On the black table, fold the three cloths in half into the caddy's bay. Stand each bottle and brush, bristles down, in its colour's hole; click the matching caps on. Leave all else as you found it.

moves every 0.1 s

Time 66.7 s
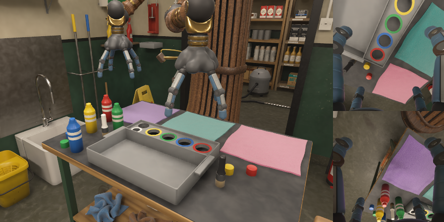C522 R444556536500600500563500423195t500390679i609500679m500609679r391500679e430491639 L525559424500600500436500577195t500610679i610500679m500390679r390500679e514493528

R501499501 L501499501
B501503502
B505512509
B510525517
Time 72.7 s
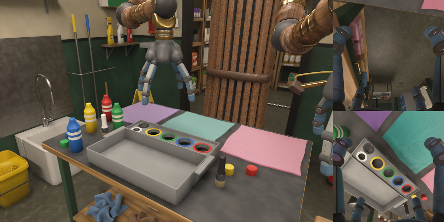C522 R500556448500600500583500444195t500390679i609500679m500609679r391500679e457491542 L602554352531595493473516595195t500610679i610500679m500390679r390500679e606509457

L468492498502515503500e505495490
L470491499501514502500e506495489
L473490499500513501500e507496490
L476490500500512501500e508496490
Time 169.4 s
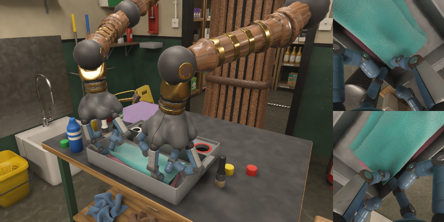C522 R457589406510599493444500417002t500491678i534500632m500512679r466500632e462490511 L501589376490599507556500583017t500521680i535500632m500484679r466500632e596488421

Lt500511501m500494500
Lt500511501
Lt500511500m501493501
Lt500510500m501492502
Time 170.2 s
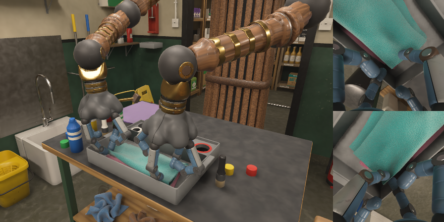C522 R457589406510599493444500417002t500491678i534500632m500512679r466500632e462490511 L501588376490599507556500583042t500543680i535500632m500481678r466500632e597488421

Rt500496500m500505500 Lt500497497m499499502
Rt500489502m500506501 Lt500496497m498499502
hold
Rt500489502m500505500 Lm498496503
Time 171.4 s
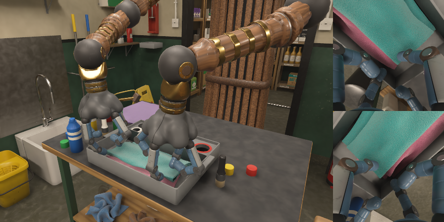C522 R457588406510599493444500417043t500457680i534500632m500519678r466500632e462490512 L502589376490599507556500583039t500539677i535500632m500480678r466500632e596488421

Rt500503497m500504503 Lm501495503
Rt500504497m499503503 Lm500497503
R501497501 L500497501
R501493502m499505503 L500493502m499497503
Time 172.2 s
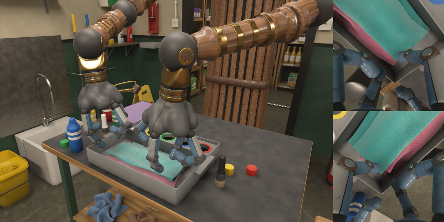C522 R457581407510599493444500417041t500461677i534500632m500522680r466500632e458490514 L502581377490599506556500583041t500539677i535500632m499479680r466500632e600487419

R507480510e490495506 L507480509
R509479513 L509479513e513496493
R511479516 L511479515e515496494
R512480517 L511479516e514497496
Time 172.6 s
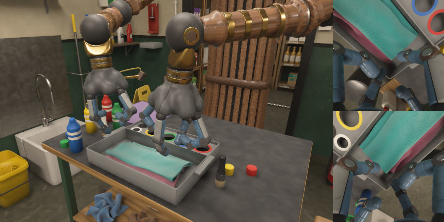C522 R461572413509599493444499417039t500461677i534500632m500520679r466500632e452489521 L506572382490599506556501583040t500539677i535500632m499480679r466500632e609486416

R510483515 L510483515e510499497
R507488511 L507488511e505499498
R504494506 L504494506
L502497502
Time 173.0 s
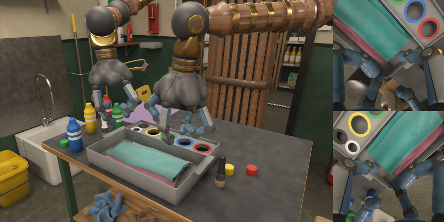C522 R464568416510599493444499417039t500461677i534500632m500520679r466500632e449489526 L508568386490599506556500583040t500539677i535500632m499480679r466500632e614486415

R501499501
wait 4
R501499501
hold
hold
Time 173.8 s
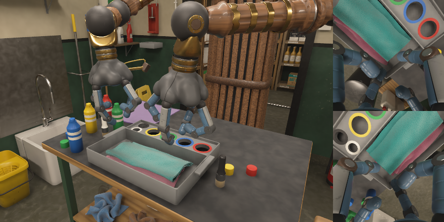C522 R464567416510599493444500417039t500461677i534500632m500520679r466500632e449489526 L508568386490599507556500583040t500539677i535500632m499480679r466500632e614486415

R502497511 L501498512
R504496523 L503496524
R504495536 L505494536
R505493545 L505492545e509507503
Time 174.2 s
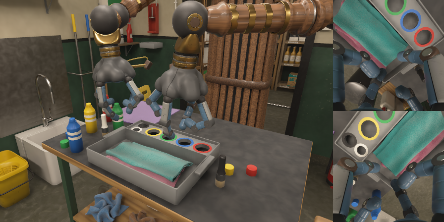C522 R465566425510599493444499417039t500461677i534500632m500520679r466500632e446493534 L509566395490599507556500583040t500539677i535500632m499480679r466500632e618489415

R506492549 L505492549e508507503
R505493549e491509540 L504493549e505508504
R503496549e493508540 L503495549e501510506
R500497549e495508541 L500496549e497510506
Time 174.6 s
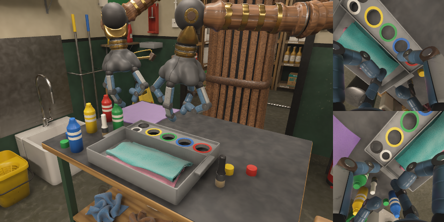C522 R467563446509599492444499417039t500461677i534500632m500520679r466500632e442498555 L511563416490599506556501583040t500539677i535500632m499480679r466500632e622492417

R496499549e496508542 L497499549e493510507
R494501549e498507543 L495501549e489510508
R492502549e500505543 L493501549e486510508
R492503549e501503544 L492502548e483509509
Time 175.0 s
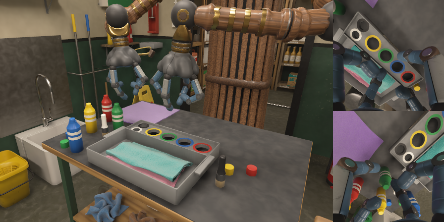C522 R464564467510599492444499417039t500461677i534500632m500520679r466500632e441502576 L508563438490599506556501583040t500539677i535500632m499480679r466500632e619497421

R492503549 L492503548e482510510
R491503549 L492502548e481510511
R491503548 L492502548e480510512
R491503548 L493502548e480509512
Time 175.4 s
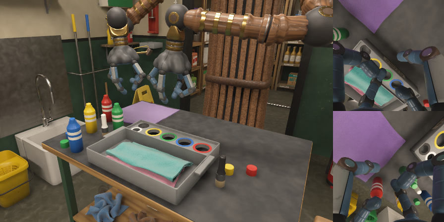C522 R460565488510599492444499417039t500461677i534500632m500520679r466500632e443502598 L504565459490599506556500583040t500539677i535500632m499480679r466500632e611501425

R491503548 L493503547e479509513
R492505548 L493505547e478510515
R493511543 L493511542e480511516
R493517537 L494517537e484511516
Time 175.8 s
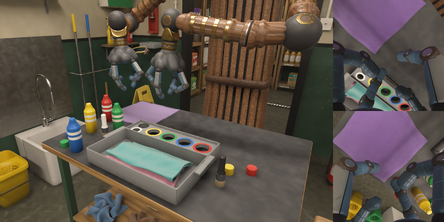C522 R456568509510599492444499417039t500461677i534500632m500520679r466500632e449500618 L500568479490599506556500583040t500539677i535500632m499480679r466500632e601506432

R495522528 L496522528e489511515
R496524522 L497524521e492511513
R497526518 L497527518e494511513
R497528516 L497528516e495510513
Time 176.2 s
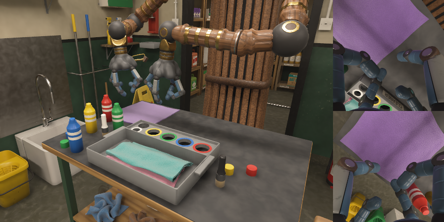C522 R453579519510599493444500417039t500461677i534500632m500520679r466500632e454500628 L497579489491599506556500583040t500539677i535500632m499480679r466500632e597511438

R497528515 L497527516e495510513
R497527516 L498527515e495510513
R498521513e499494506 L498522512e496507511
R499514509e489486502 L499515509
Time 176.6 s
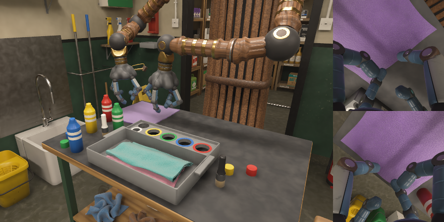C522 R452591525510599493444500417039t500461677i534500632m500520679r466500632e457500632 L496591496491599507556500583040t500539677i535500632m499480679r466500632e595515443

R500507504e490489499 L500507504
hold
hold
hold
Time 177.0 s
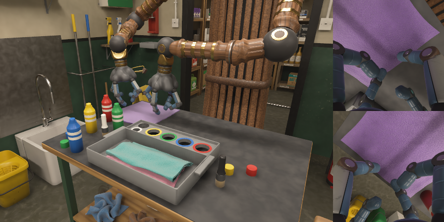C522 R451593526510599493444500417039t500461677i534500632m500520679r466500632e455497632 L495593497490599507556500583040t500539677i535500632m499480679r466500632e595515444

hold
R501499501
hold
hold
hold
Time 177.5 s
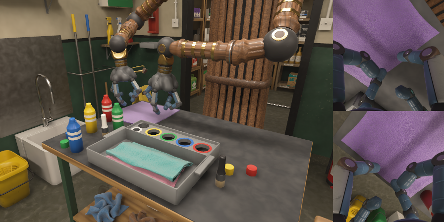C522 R451593527510599493444500417039t500461677i534500632m500520679r466500632e455497632 L495593497490599507556500583040t500539677i535500632m499480679r466500632e595515444

R502501500 L501502499
R502504499 L502505499
R502508499499500500500 L502508500500500501500
R502509499 L502509500499500501500
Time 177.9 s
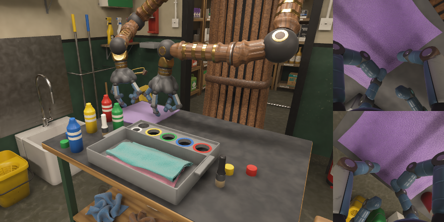C522 R452596526510599492444499417039t500461677i534500632m500520679r466500632e455498632 L495595496490599506556500583040t500539677i535500632m499480679r466500632e596516445

R502507500 L502507500
R501505500500500501500 L502505500
R501504500 L501505500
R501503500 L501504500
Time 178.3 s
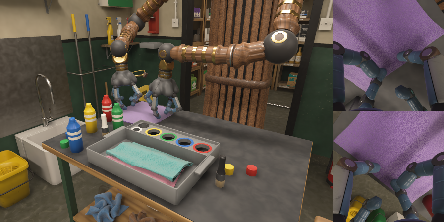C522 R452598526510599492444499417039t500461677i534500632m500520679r466500632e456500631 L496598496490599506556501583040t500539677i535500632m499480679r466500632e596517446

R501502500 L501503500
R501502500
L502501500
hold
